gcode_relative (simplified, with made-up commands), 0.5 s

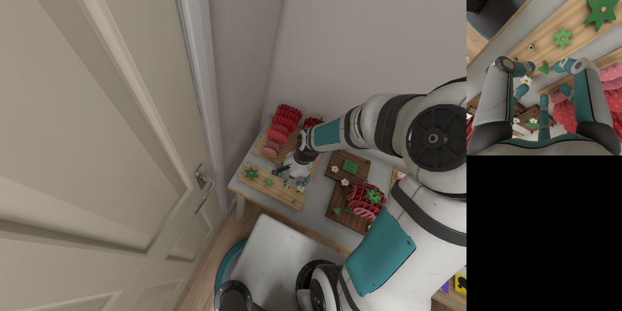R 394 173 104, 0 0 -100, 100 0 0, 60, tips 0 -38 147, 36 -12 147, 22 31 147, -22 31 147, -37 -12 147. Base. Camera 0 220 831, 44 24 -87, 48 -88 0

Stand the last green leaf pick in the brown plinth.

G91 G1 X1.0 Y0.3 Z-36.2 A0.4 B0.3 C0.0 S43.0
M100 (thumb) 0.0 5.7 -0.1
M100 (index) -5.0 2.0 -0.2
M100 (middle) -3.0 -3.8 -0.2
M100 (ring) 1.7 -3.4 -0.2
M100 (little) 3.4 1.2 -0.2
